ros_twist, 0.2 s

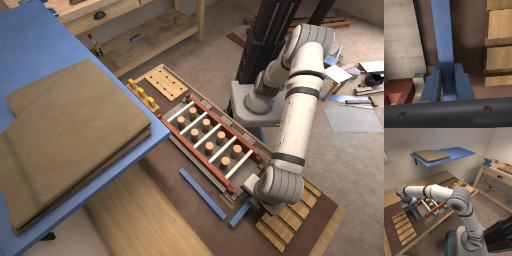R 594 -185 57, 1 0 -100, 74 67 1, 17. Base. Camera 671 -382 683, -49 0 -87, 2 100 -1

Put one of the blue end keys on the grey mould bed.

twist: {linear: {x: -0.067, y: -0.003, z: 0.177}, angular: {x: 0.00, y: 0.00, z: 0.00}}
gripper: {position: 0.000}
cmd_vel: {linear: {x: 0.000, y: 0.000}, angular: {z: 0.00}}
